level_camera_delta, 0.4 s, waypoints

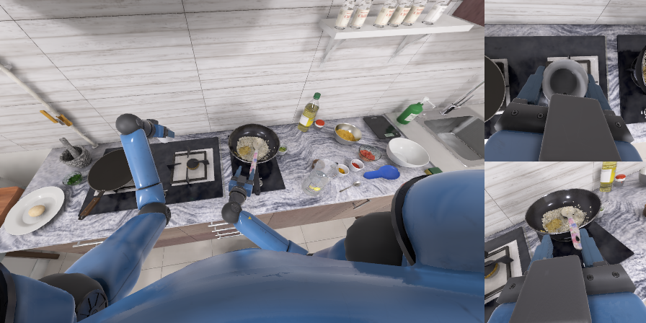R 19 639 379, 25 28 93, 97 0 -26, 50. L -370 563 536, 4 81 58, 100 0 -7, 69. Base. Head -10 56. Camera 837, 0 83 56, 100 0 0

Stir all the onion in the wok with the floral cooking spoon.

R501500500 L500499501500500500490 B500500500 E501500
